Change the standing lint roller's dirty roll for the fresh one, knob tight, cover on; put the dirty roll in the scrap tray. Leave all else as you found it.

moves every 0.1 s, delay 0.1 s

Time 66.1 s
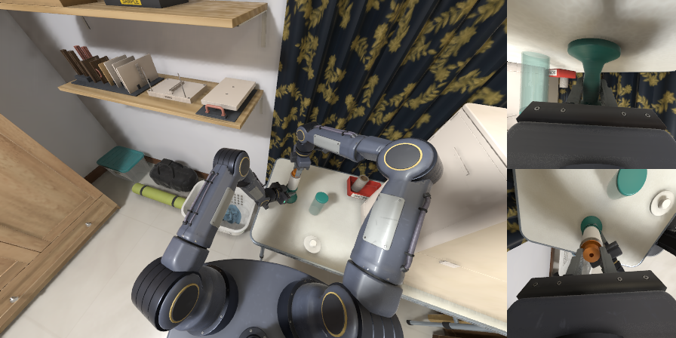C550 R557657375500600500495500400030e588568310 L560697377578545545450500587031e489598335

R498501498500556500500
R498501499500556500500
R498501499500556500500
R498501499500556500500e489495501
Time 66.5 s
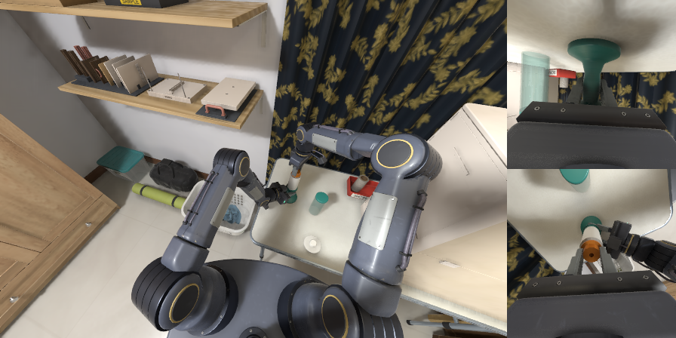C550 R557657375500600500425500434030e583564309 L560697377578545545450500587031e489598336

R498501499500556500500
R498501499500556500500
R498501500500555500500
R498501500500555500500
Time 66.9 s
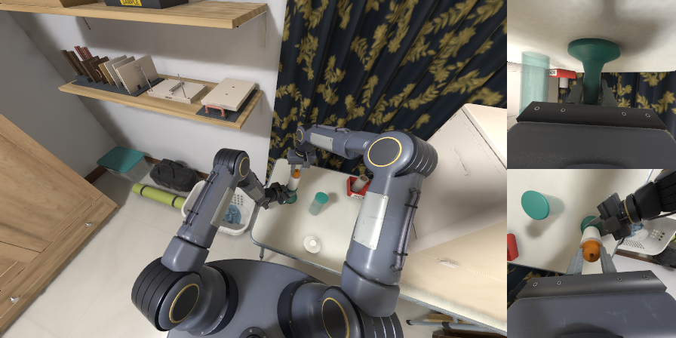C550 R557657375500600500400500508030e578562309 L560697377577545545450500587031e489598336

R498501500500556500500
R498501500500556500500
R499501500500556500500
R499501500501556500500
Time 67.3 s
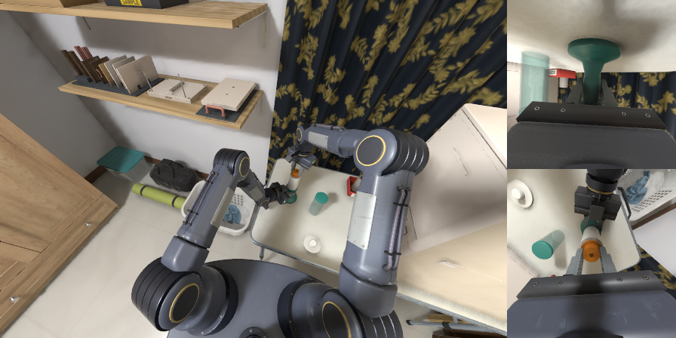C550 R557657375500600500436500577030e572560309 L560697377577545545450500587031e489598336

R499501500501556500500
R499501500500556500500
R499501500500555500500e486500501
R499501500501555500500
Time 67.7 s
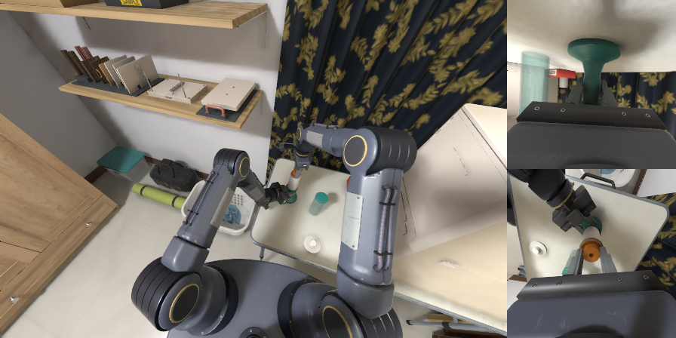C550 R557657375500600500511500599030e565558309 L560697377577545545450500587031e490598336

R500501499501555500500
R500501500500555500500
R500501500500555500500
R500501499500552500514
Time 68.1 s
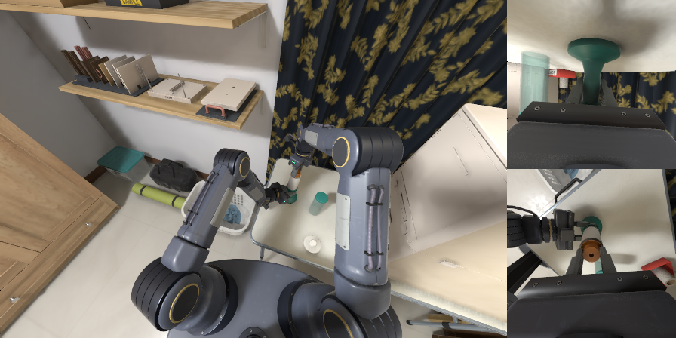C550 R557657375500600500579500562030e558558308 L560697377577545545450500587031e490598336

R500501499500533500500
hold
hold
hold
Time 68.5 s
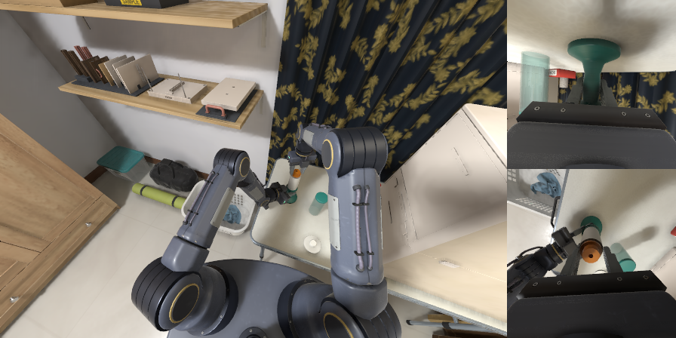C550 R557658375500600499599500517044e553558308 L560697377577545545450499587031e490598335

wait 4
R500499498
hold
hold
hold
R499499499500477500500
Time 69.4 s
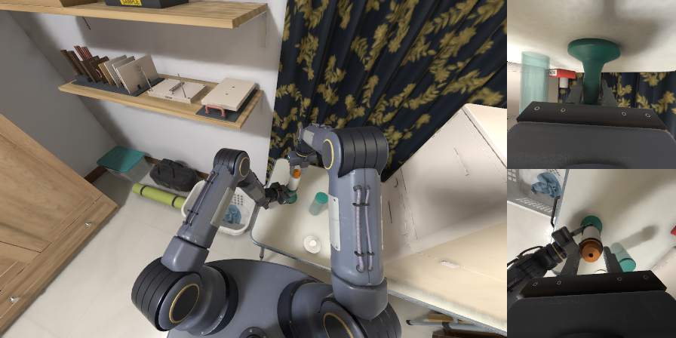C550 R557658375500600499599500517044e553558308 L560697377577545545450499587031e490598335

R499499499501453500500
R500499500501441500500
R500499500500441500500
R500499500500441500500
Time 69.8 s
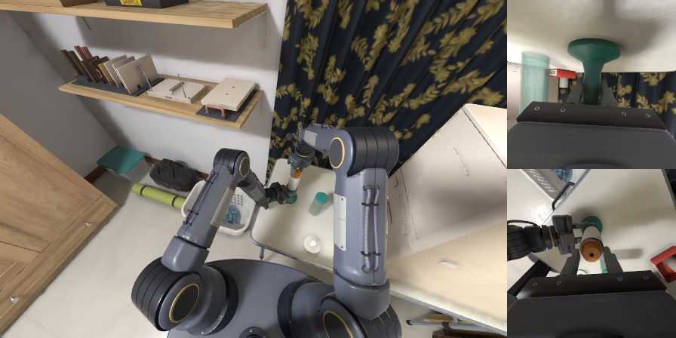C550 R557658375500600500576500565044e558558308 L560697377577545545450499587031e490598335

R500499499500440500500
R500499498500441500500
R499500499500442500500
R499500499500442500500
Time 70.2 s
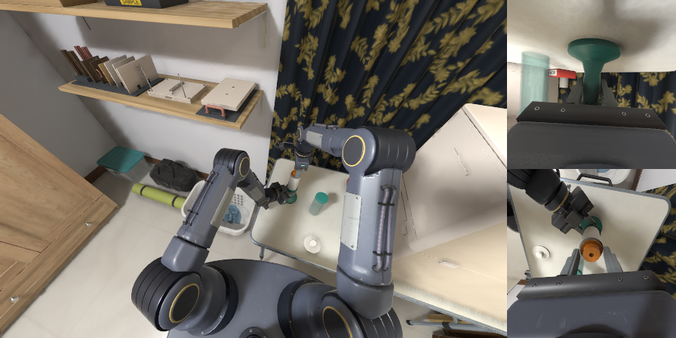C550 R557657375500600500499500600044e565558308 L560697377577545545450499587031e490598335

R499499499500440500500
R500499499500440500500
R500499499500441500500
R500499499500442500500
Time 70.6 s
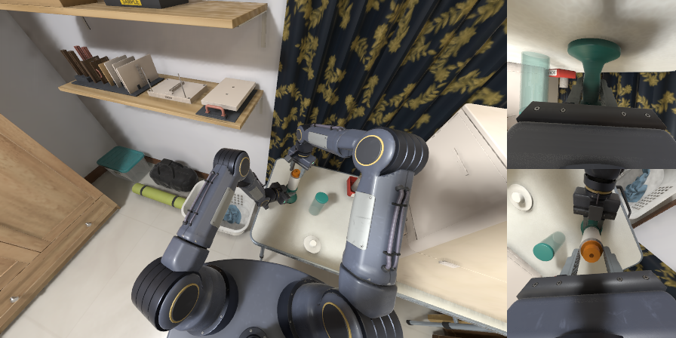C550 R557657375500600500424500565044e572560308 L560697377577545545450499587031e490598335

R500499499500441500500
R499499499500440500500
R499500499500441500500
R499500499500441500500
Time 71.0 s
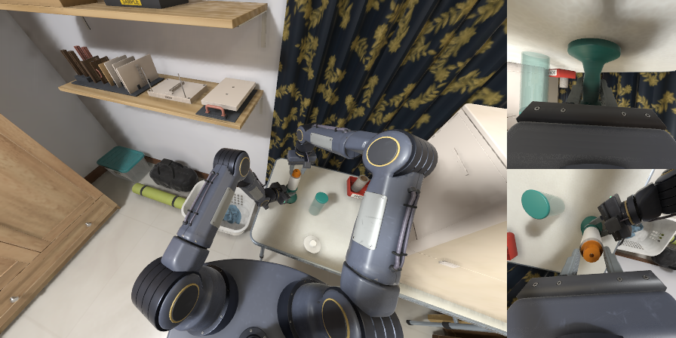C550 R557657375500600500401500486044e578562309 L560697377577545545450499587031e490598335

R500499499500441500500e516511503
R500499499500441500500
R500500499500440500500
R499500499500442500500
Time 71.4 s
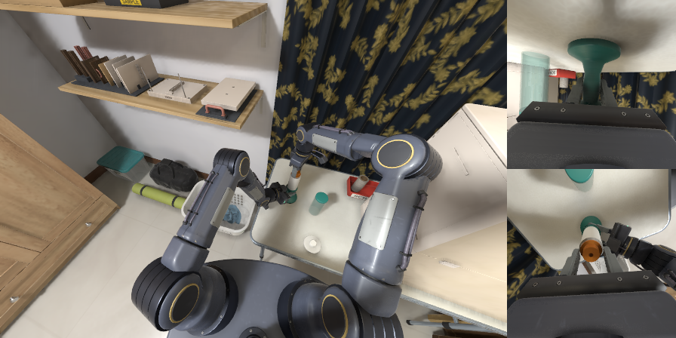C550 R557657375500600500447500415044e585565309 L560697377577545545450500587031e489598335

R499499499500442500500
R499499499500442500500
R499499499500441500500
R499499499500441500500
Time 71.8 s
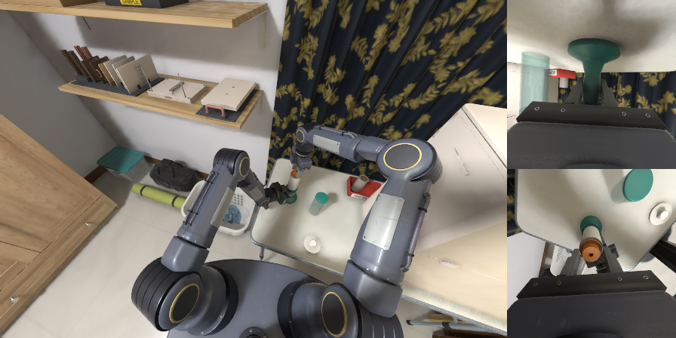C550 R557657375500600500529500404044e589569310 L560697377577545545450500587031e489598335

R500500499500441500500e512513502
R500500499500441500500
R500499499500441500500
R499499499500442500500
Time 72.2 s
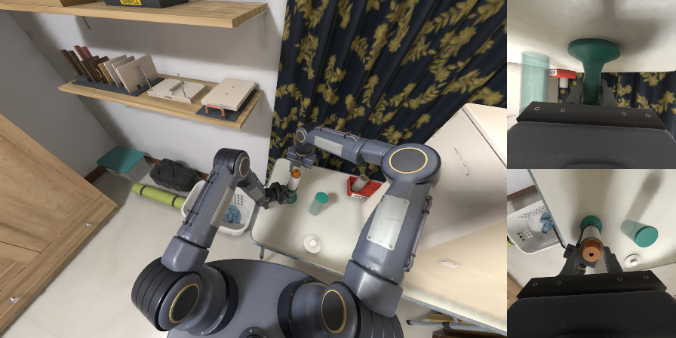C550 R557657375500600499591499460044e594574311 L560697377577545545450500587031e489598335

R499499499500445501460
R500500499500464500460
R499500500500486500460
hold
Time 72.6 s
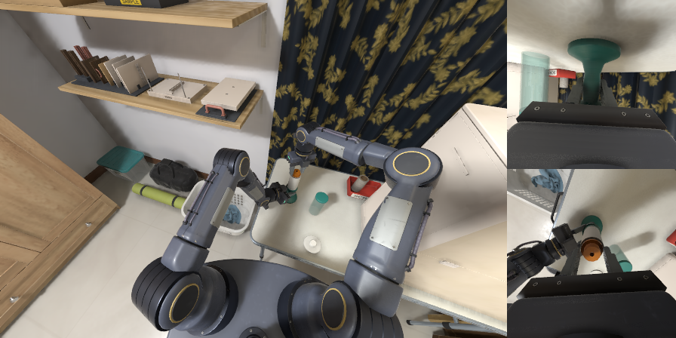C550 R557657375500600499596500530044e597577311 L560697377577545545450500587031e489598335

R499499499500500501468
hold
R498499499 L501502499499500500500
hold
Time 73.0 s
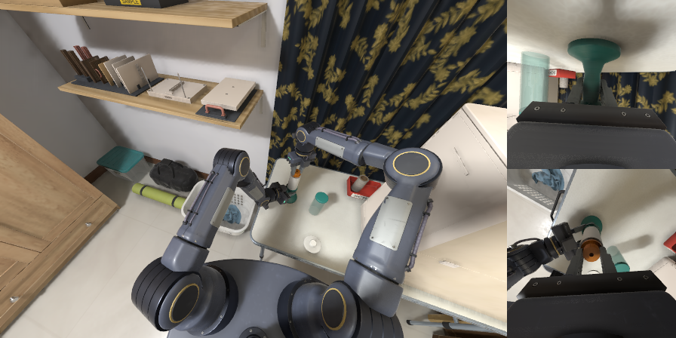C550 R557657375500600499595500532031e597577311 L560697377577545545450499587031e489598335

hold
R498499499500523500500
R498499499500545500500e495495500
R498499499500556500500
R499499499500555500500
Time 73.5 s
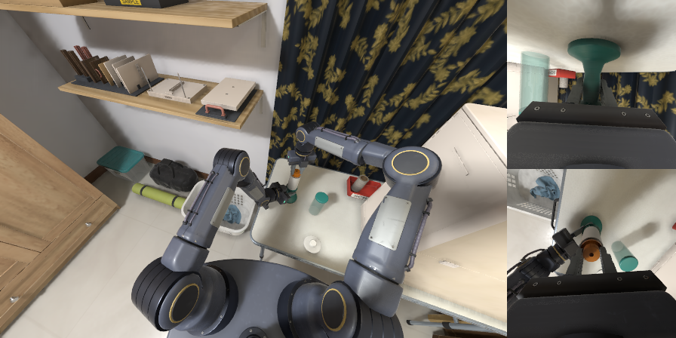C550 R557657375500600499600500501031e596576311 L560697377577545545450500587031e489598335

R498499499500556500500
R499499499500556500500
R499499499500556500500
R499499499500556500500
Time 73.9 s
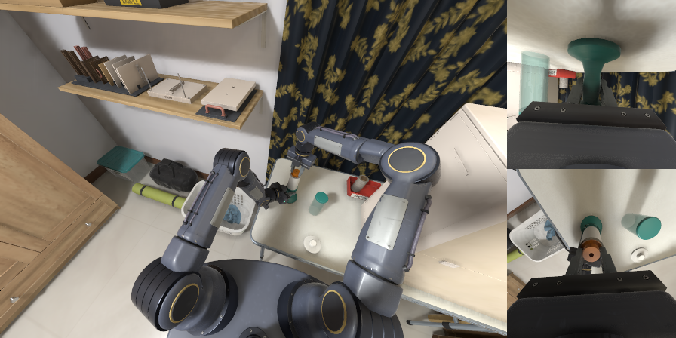C550 R557657375500600500571500429031e592572310 L560697377577545545450500587031e490598335

R499499499500555500500e491494500
R499500498500556500500
R499500498500555500500
R499500498500555500500
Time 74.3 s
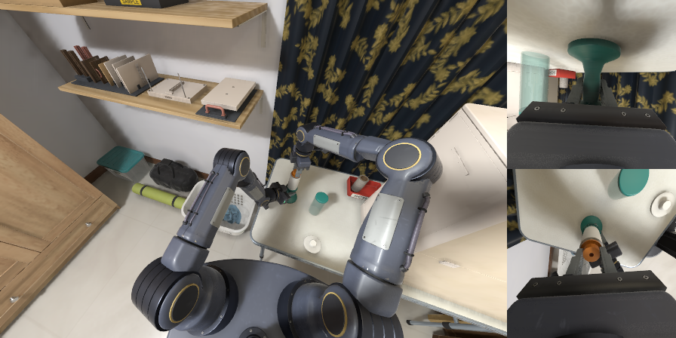C550 R556657375500600500497500400031e588568310 L560697377577545545450499587031e489598335

R499500498500555500500
R499500498499556500500
R499500498499555500500
R499500498500554500500
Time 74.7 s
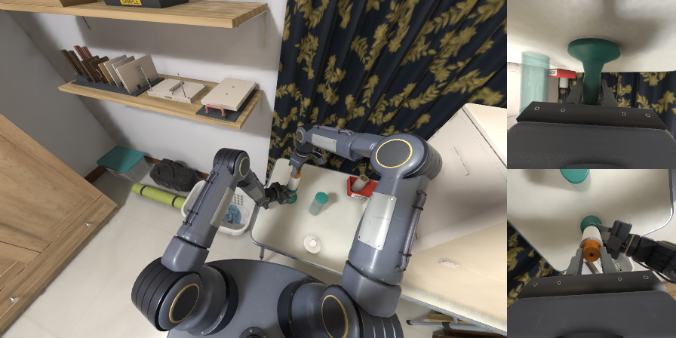C550 R557657375500600500426500433031e583564309 L560697377577545545450499587031e490598335

R499500498500555500500
R499500498499555501500e489497501
R499500498499556501500
R499500498500555500500
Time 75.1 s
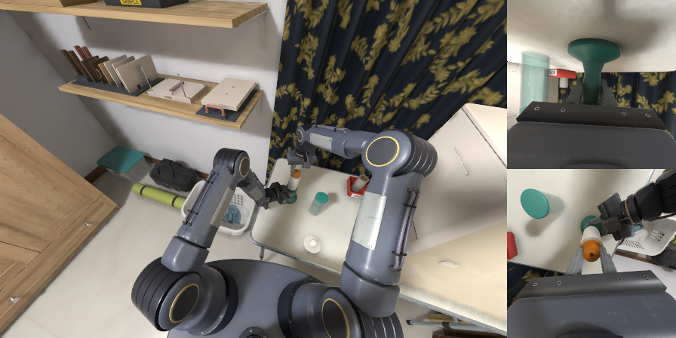C550 R557657375500600501400500507031e577561308 L560697377577545545450499587031e490598335

R498500498500554500500
R498500498500554501500
R499500498500555501500
R498500498500556501500
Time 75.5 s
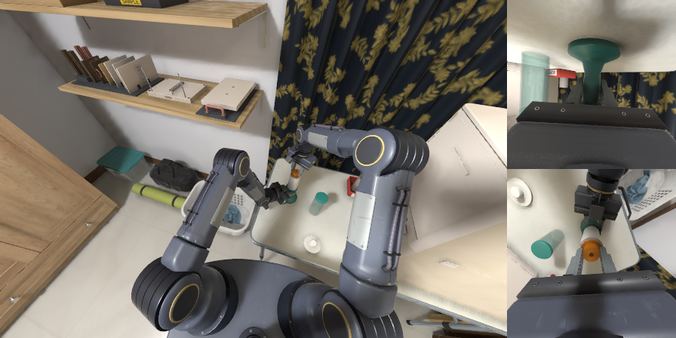C550 R557657375501600501435500576031e571559308 L560697377577545545450499587031e489598335

R498500498500556501500
R498500499500556501500e486500501
R498500499500555501500
R498500499500555501500
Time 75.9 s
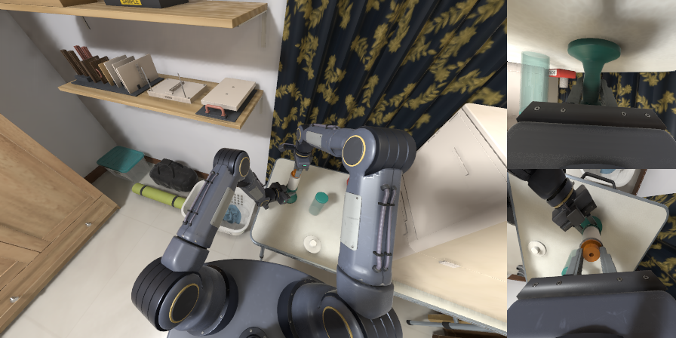C550 R557657375501600500510500599031e564558308 L560697377577545545450500587031e490598335

R498500498500555500500
R498500499500555500500
R498500499500556501500
R499500499500552500513
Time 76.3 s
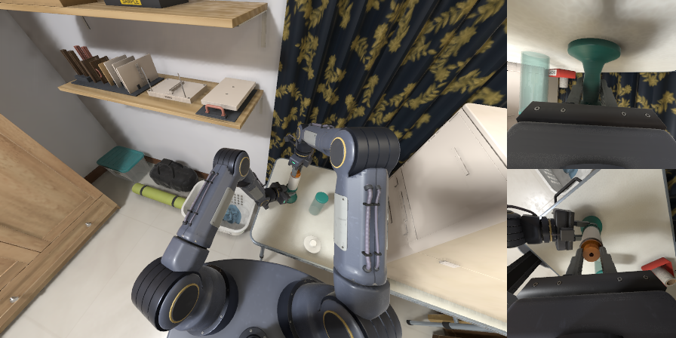C550 R557657375501600500579500562031e557558308 L560697377577545545450500587031e490598335

R498500499500533500500
hold
R499500499500502500500
hold
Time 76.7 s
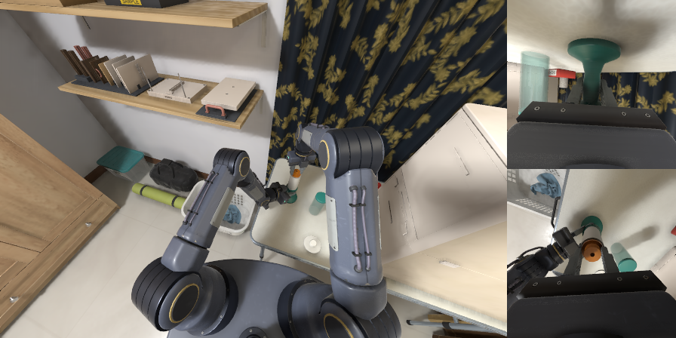C550 R556657375500600500599500517043e552558308 L560697377577545545450500587031e490598335

hold
hold
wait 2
R500500499500476500500
R500500499500452500500
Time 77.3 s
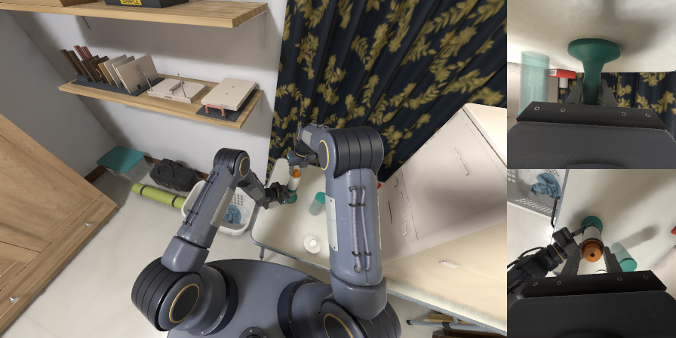C550 R556658375500600500598500519044e552558308 L560697377577545545450500587031e490598335

R500499499500441500500
R500499499500441500500
R500499499500441501500
R500499499500442501500
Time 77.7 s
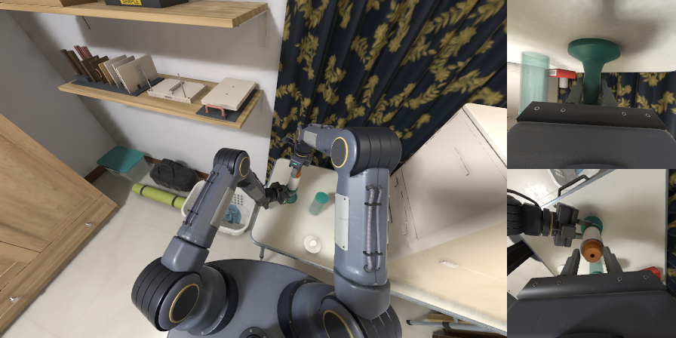C550 R556658375501600500551500586044e558558308 L560697377577545545450500587031e490598335

R500499499500442500500
R500499499500441500500
R500499499500441500500
R500499500500442500500
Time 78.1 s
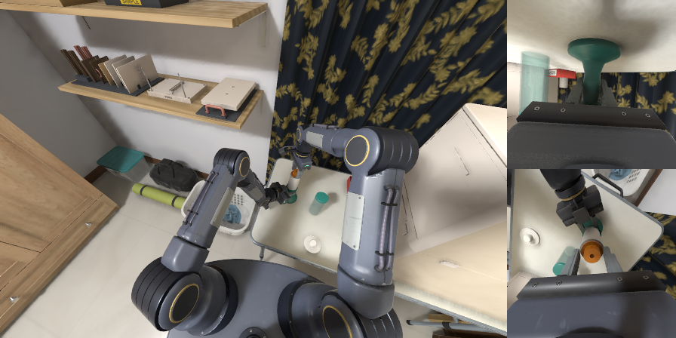C550 R557658375500600500468500595044e566558308 L560697377577545545450500587031e490598335

R500499499500441500500
R500499499500442500500
R499500499500442500500
R499500499500441500500
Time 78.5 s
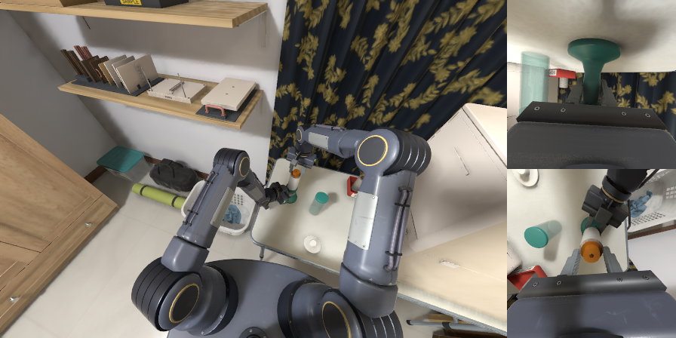C550 R556657375500600500408500538044e573560308 L560697377577545545450500587031e490598335

R500499499500441500500
R500499499500442500500
R500499500500442500500
R500500499500441500500e517511503
